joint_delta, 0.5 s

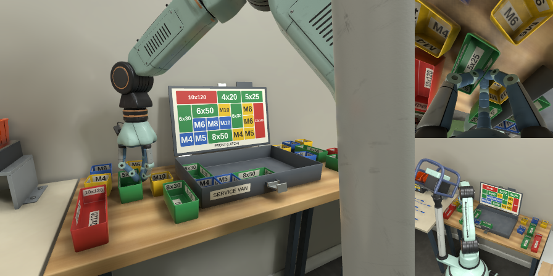R joints -37 23 93 -8 55 132, 402 305 43, -1 0 -100, -1 -100 0, 0, tips 0 -9 146, 5 4 145, -6 4 146. Torso joints 162. Base. Camera -134 351 268, 89 -40 -23, -41 -91 0

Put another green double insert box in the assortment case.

R500444474506581534517t500520487i478486482m523486481 B500500500
